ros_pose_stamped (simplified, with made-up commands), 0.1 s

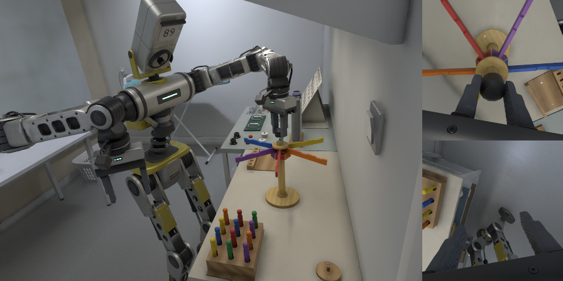R 360 -385 270, 1 -1 -100, -58 -82 0, 74. L 516 98 268, 0 0 -100, -92 40 0, 31. Base. Camera 910 -649 628, -63 66 -40, 76 64 -13
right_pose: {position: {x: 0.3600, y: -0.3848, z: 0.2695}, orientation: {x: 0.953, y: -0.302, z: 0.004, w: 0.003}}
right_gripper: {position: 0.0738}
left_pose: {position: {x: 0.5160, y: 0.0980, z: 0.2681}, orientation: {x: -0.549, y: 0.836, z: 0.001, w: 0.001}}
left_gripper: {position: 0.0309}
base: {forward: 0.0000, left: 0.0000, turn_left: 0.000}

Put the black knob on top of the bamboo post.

right_pose: {position: {x: 0.3599, y: -0.3846, z: 0.2696}, orientation: {x: 0.953, y: -0.302, z: 0.004, w: 0.003}}
left_pose: {position: {x: 0.5160, y: 0.0978, z: 0.2641}, orientation: {x: -0.549, y: 0.836, z: -0.001, w: 0.002}}
left_gripper: {position: 0.0004}
